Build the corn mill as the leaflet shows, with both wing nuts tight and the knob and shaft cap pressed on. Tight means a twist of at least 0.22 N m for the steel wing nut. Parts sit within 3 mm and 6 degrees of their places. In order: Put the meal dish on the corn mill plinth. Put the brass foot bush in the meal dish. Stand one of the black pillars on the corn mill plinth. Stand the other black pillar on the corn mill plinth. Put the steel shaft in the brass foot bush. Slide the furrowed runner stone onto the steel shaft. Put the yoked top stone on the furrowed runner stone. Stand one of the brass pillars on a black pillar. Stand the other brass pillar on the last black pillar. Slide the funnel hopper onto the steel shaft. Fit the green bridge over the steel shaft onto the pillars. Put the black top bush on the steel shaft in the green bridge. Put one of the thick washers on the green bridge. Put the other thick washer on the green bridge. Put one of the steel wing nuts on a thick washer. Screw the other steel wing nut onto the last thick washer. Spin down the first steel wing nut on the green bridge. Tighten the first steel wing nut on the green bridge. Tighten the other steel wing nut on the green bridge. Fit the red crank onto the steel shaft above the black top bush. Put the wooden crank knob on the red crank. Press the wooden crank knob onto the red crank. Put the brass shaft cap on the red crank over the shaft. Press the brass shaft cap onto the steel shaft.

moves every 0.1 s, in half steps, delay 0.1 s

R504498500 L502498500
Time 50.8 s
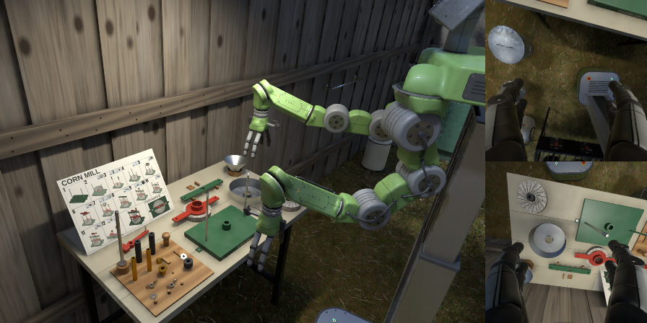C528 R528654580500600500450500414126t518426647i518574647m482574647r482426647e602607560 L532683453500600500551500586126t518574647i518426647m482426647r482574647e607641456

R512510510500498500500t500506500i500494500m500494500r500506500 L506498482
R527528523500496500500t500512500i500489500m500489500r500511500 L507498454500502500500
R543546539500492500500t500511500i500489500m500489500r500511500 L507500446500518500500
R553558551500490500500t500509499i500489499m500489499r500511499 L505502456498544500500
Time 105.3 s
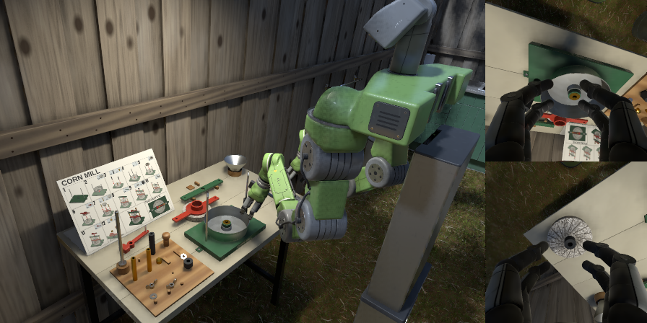C528 R580701590496599513405500468052t519466647i518534647m482534647r482466647e613652512 L521702529473595514455500411040t519528647i518472646m482472646r482528647e552653447

L432500420
L430498420
L430500422
L430500422
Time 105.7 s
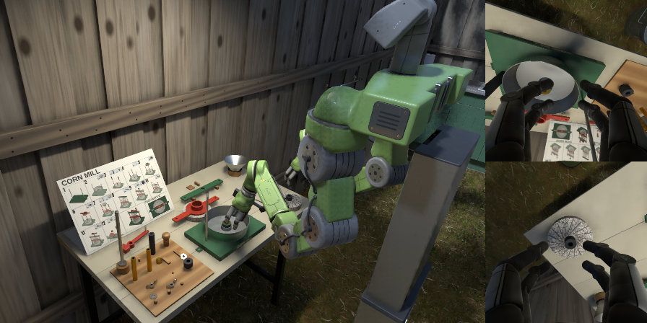C528 R580701590496599513405500468052t519466647i518534647m482534647r482466647e613652512 L506702512474595514455500411040t519528647i518472646m482472646r482528647e551655434

L432500420
L432500420
L430498422
L430498424
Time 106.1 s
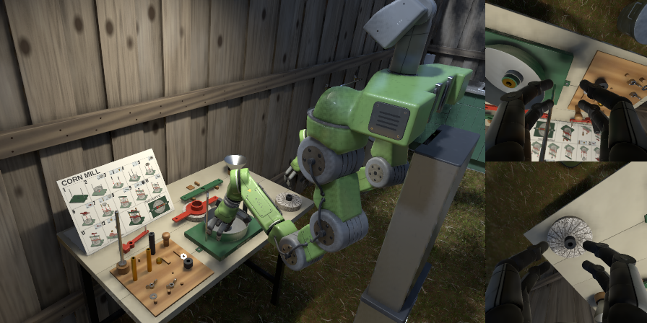C528 R580701590496599513405500468052t519466647i518534647m482534647r482466647e613652512 L491702495474595514455500411040t519528647i518472646m482472646r482528647e552657426

L426500426500500500500
Re500498500 L419500440e476508511
L409498458
L402500484
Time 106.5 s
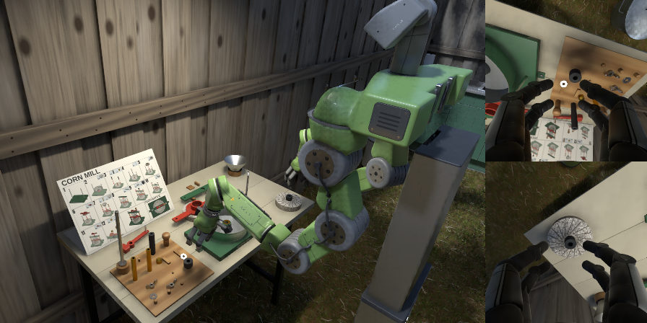C528 R580701590496599513405500468052t519466647i518534647m482534647r482466647e613652512 L474702481474596514455501411040t519528647i518472646m482472646r482528647e550657425

L400498508
L403498530
L407496544
L411496550
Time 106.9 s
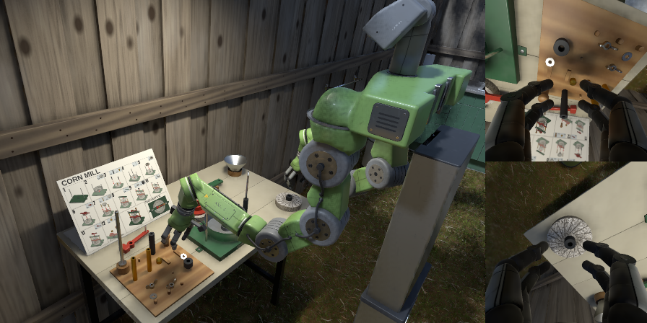C528 R580701590496599513405500468052t519466647i518534647m482534647r482466647e613652512 L452702484475596514455501411040t519528647i518472646m482472646r482528647e535655433

L419496548
L437496537
L459496525
L480498514
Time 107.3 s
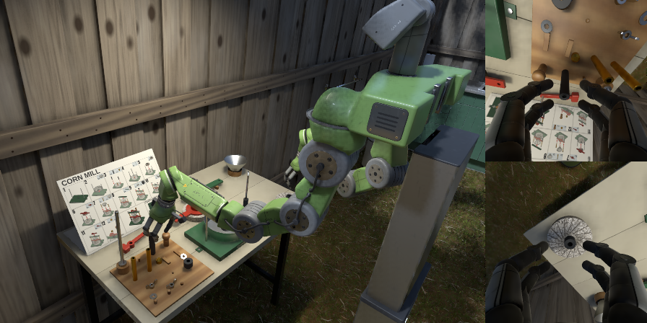C528 R580701590496599513405500468052t519466647i518534647m482534647r482466647e613652512 L436702493474596513455500411040t519528647i518472646m482472646r482528647e519648443

hold
hold
R502498498 L502496500500500500500
L502498500
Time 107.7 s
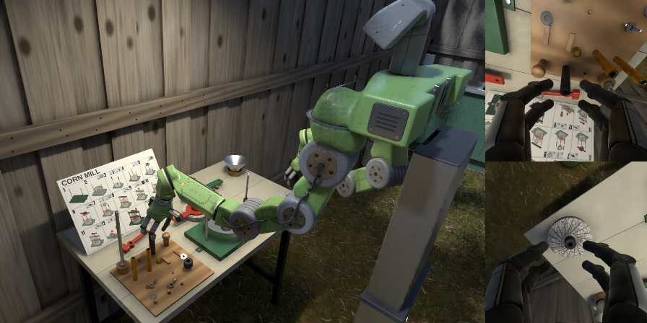C528 R580701590496599513405500468052t519466647i518534647m482534647r482466647e613652512 L435702494474596513455500411040t519528647i518472646m482472646r482528647e517647445

hold
hold
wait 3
L502498500
hold
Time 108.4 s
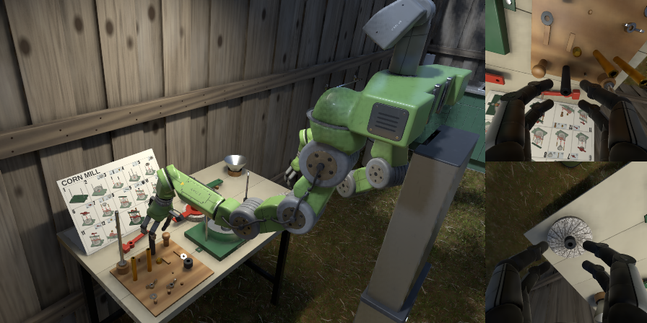C528 R580701590496599513405500468052t519466647i518534647m482534647r482466647e613652512 L435702494474596513455500411040t519528647i518472646m482472646r482528647e517647445

hold
hold
Re500492500 L502516500e500490502
L502532500e500492502
L502536498500498500500e500500502
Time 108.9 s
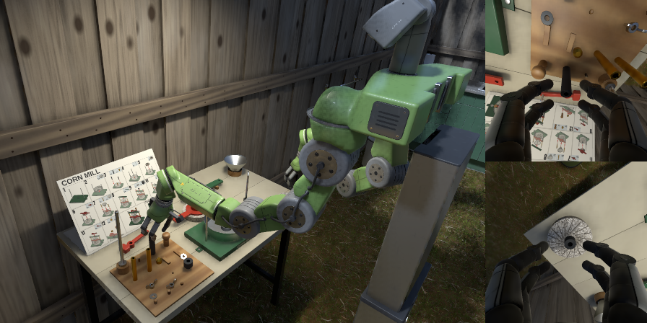C528 R580701590496599513405500468052t519466647i518534647m482534647r482466647e614651512 L435705494474596513455500411040t519528647i518472646m482472646r482528647e517646445

L502534498
L502524500500500502500
L502518498
L502510498
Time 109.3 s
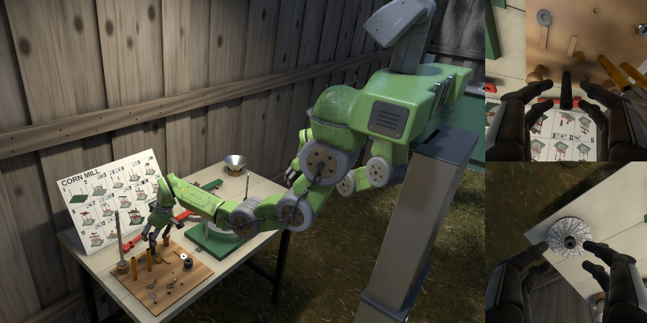C528 R580701590496599513405500468052t519466647i518534647m482534647r482466647e614651512 L435711494474596513456500410040t519528647i518472646m482472646r482528647e517647445

hold
L502498498
hold
Lm500508500r500491500
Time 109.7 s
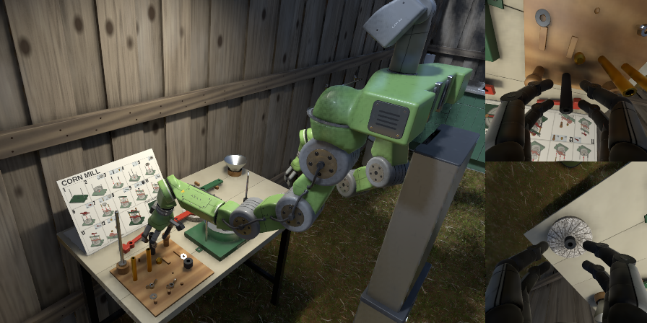C528 R580701590496599513405500468052t519466647i518534647m482534647r482466647e614651512 L435712494474596513456500410040t519528647i518472646m482472646r482528647e517647445

Lm500512498r500487498
Lm500515496r500485496
Lm500515495r500485495
Lm500514494r500486494
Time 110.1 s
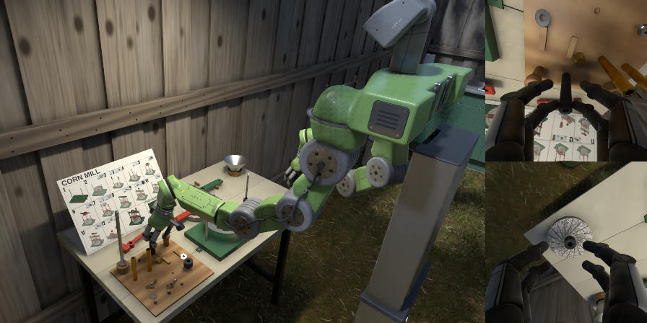C528 R580701590496599513405500468052t519466647i518534647m482534647r482466647e614651512 L435712494474596513456500410040t519528647i518472646m482483644r482517645e517647445

Lm500514494r500486494
Lm500514494r500486494
hold
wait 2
L502482498
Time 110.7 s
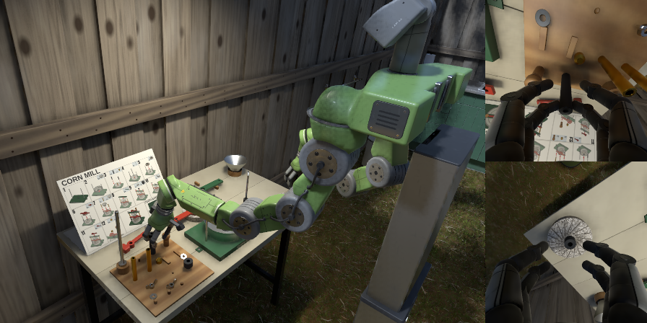C528 R580701590496599513405500468052t519466647i518534647m482534647r482466647e614651512 L435712494474596513456500410040t519528647i518472646m482484644r482516644e517647445

L502464498
L500462500
L502470498
L502482498
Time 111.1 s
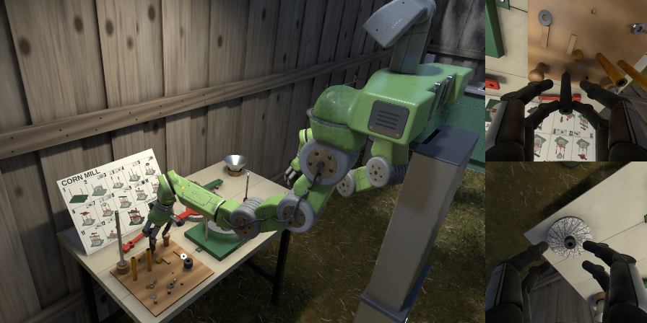C528 R580701590496599513405500468052t519466647i518534647m482534647r482466647e614651512 L435707494473596513456500410040t519528647i518472646m482484644r482516644e517646445

hold
hold
hold
L518474504500502500500
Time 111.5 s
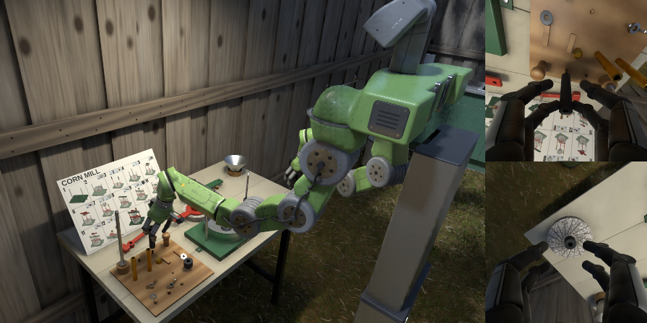C528 R580701590496599513405500468052t519466647i518534647m482534647r482466647e614651512 L435705494474596513456500410040t519528647i518472646m482484644r482516644e517646445

L536448509500506500500
L550428513500508500500
L558418517500508500500
L560412519500510500500
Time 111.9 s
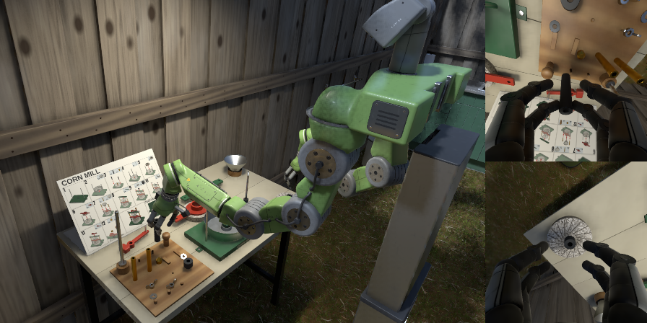C528 R580701590496599513405500468052t519466647i518534647m482534647r482466647e614651512 L441696496474596514452500412040t519528647i518472646m482484644r482516644e521646444

L560412519500510498500
L560412519500510498500
L560412519500510498500e514480512
L560410519500510498500e510478514
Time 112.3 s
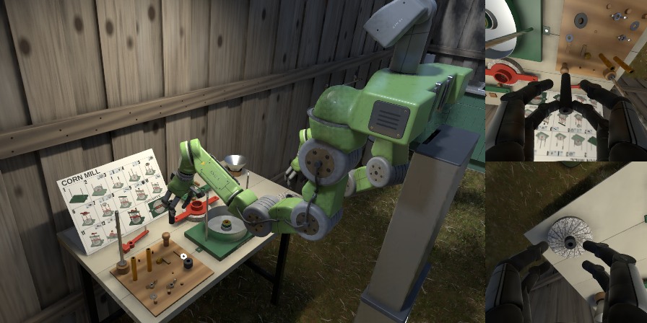C528 R580701590496599513405500468052t519466647i518534647m482534647r482466647e613651512 L454677500474595516446500416040t519528647i518472646m482484644r482516644e527643444

L560412519500510498500
L564414519498510500500
L566416518498510500500
L568420520500510498500
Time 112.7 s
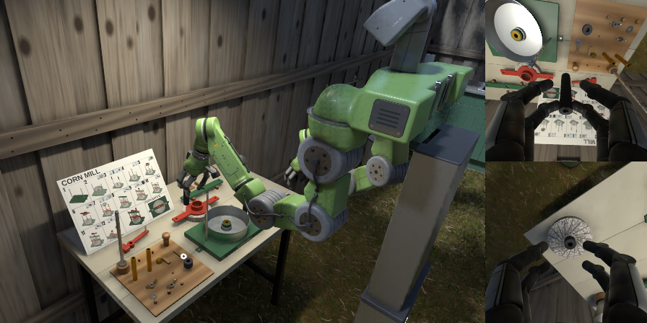C528 R580701590496599513405500468052t519466647i518534647m482534647r482466647e614651512 L467659505475595518440499420040t519528647i518472646m482484644r482516644e530638446

L571432522500510498500
L560452519498508500500
L546472513498506500500
L524486505
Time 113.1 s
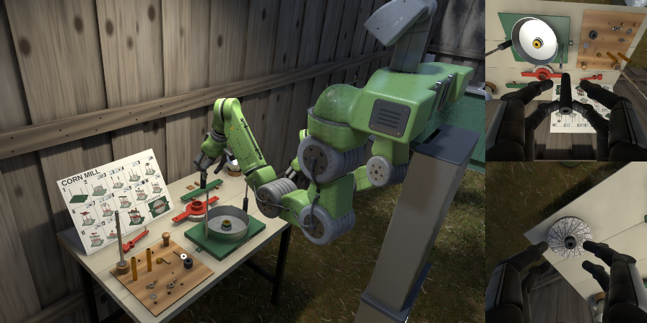C528 R580701590496599513405500468052t519466647i518534647m482534647r482466647e614651512 L481645509476595519435498424040t519528647i518472646m482484644r482516644e535629448

Re500502502 L508494500e508478492
L500498498500500498500
hold
hold
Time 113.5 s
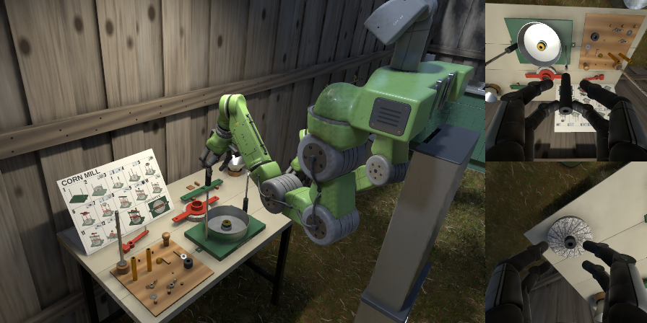C528 R580701590496599513405500468052t519466647i518534647m482534647r482466647e613651512 L484643511477595519434499425040t519528647i518472646m482484644r482516644e537626447

hold
L504510494
L506520492
L506522490
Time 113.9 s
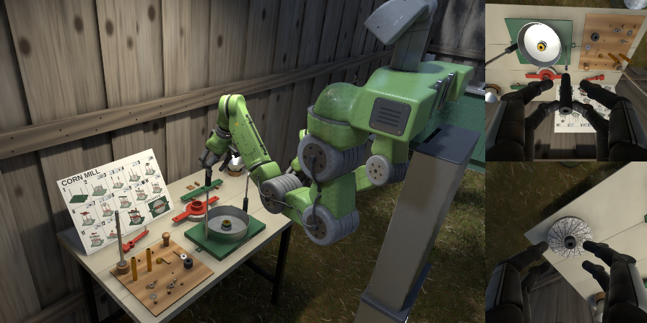C528 R580701590496599513405500468052t519466647i518534647m482534647r482466647e614651512 L484644510477595519434499425040t519528647i518472646m482484644r482516644e537626446

L504518492
L500516496
L498516500
L496514502
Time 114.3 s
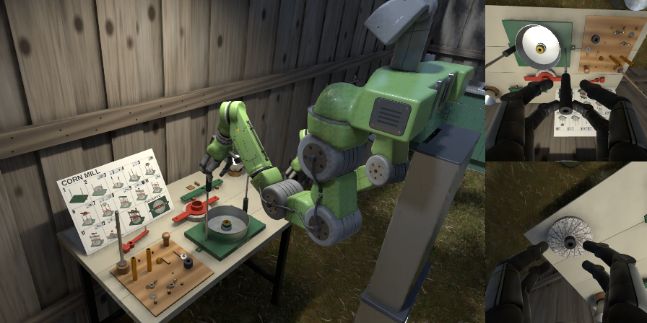C528 R580701590496599513405500468052t519466647i518534647m482534647r482466647e614651512 L485648509477595519434499425040t519528647i518472646m482484644r482516644e538629445

L496514502
L498514500
L502514496
hold
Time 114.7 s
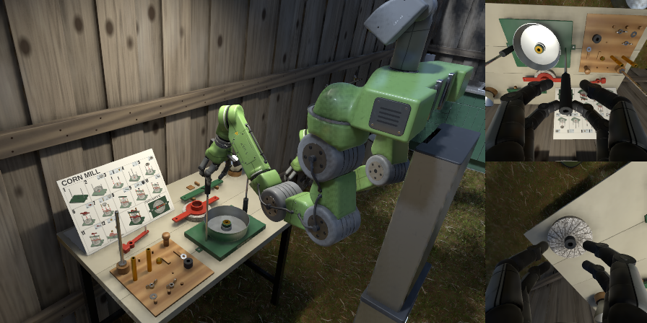C528 R580701590496599513405500468052t519466647i518534647m482534647r482466647e613651512 L484652510477596519434499425040t519528647i518472646m482484644r482516644e538631445

hold
hold
hold
L502522498
